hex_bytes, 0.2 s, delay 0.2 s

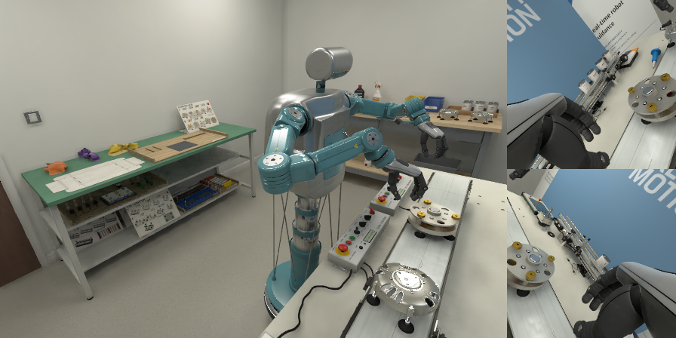R 450 425 709, 17 98 -5, 95 -17 -27, 26, tips 15 26 124, 24 67 126, 6 67 125. L 722 424 1027, 7 98 -16, -41 17 90, 26, tips 15 -26 125, 24 -67 125, 6 -67 125. Base. Camera 739, -2 41 91, 100 4 0

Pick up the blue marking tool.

800800800800800800BA4800800800800800800800800800800800800800800800BAE8008008008008008008008008007D874987A
